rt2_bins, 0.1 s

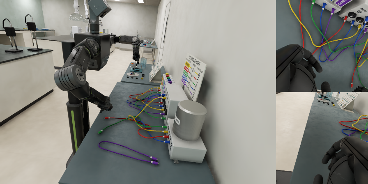R 156 -183 60, -37 23 -90, 35 93 9, 13, tips 14 21 90, 14 57 92, 6 37 62, -9 34 55, -18 33 50. L 327 245 366, -26 -91 -32, -43 -18 88, 11, tips 14 -23 91, 14 -56 92, 6 -37 62, -9 -33 55, -18 -33 50. Base. Camera 407 -1061 628, -2 91 -41, 99 6 9

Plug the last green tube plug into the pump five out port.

0 129 118 127 127 120 168 214 128 128 128 128 128 128 128 128 128 128 128 128 128 128 128 128 128 128 128 128 128 218 128 128 128 128 128 128 128 128 128 128 128 128 128 128 128 128 128 128
